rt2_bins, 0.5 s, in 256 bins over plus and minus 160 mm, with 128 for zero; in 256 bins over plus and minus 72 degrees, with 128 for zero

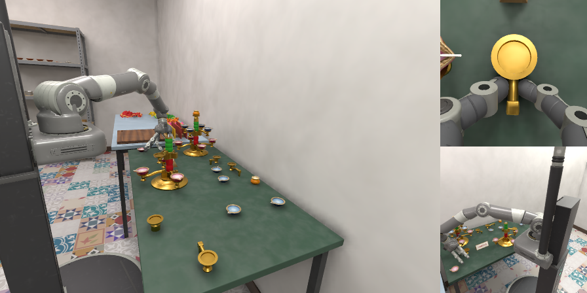R 592 319 35, -16 -47 -87, -95 32 0, 7, tips 0 -17 176, 30 124 158, 0 14 178, -30 120 161. Base. Camera -24 -896 455, 64 71 -28, 75 -66 5

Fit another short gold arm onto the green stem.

0 124 133 139 128 128 128 255 128 138 123 128 119 134 128 115 119 128 117 136 128 128 128
